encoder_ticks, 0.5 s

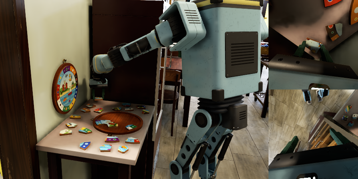R joints 156 9 -138 132 -51 37 -101, 286 -89 330, 0 0 -100, 0 100 0, 110. L joints 66 35 -66 45 68 -72 -6, 549 406 39, 0 0 -100, 24 97 0, 49. Torso joints 505. Base. Camera -837 1025 569, 80 -52 -30, -53 -85 4
3823,2147,482,3548,1463,2475,896,110,2794,2443,1294,2564,2820,1231,1983,49,505,0,0,2048

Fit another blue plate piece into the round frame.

3823,2147,483,3549,1463,2475,897,110,2654,2698,1298,2975,2822,1255,2068,45,505,0,0,2048
